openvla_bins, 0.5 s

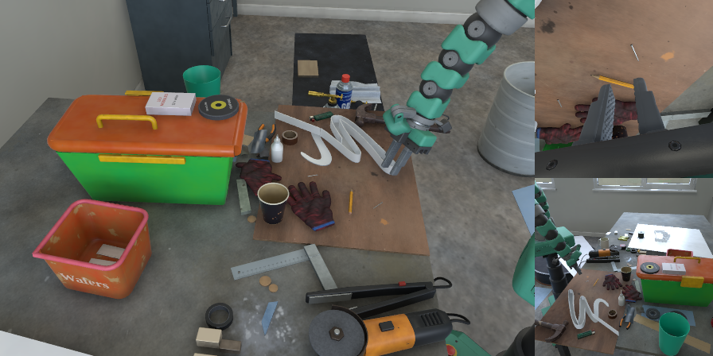R 304 -28 1071, -33 80 50, 47 60 -65, 22. Camera 1600, 0 -74 -67

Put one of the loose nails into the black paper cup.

125 155 136 128 106 108 50
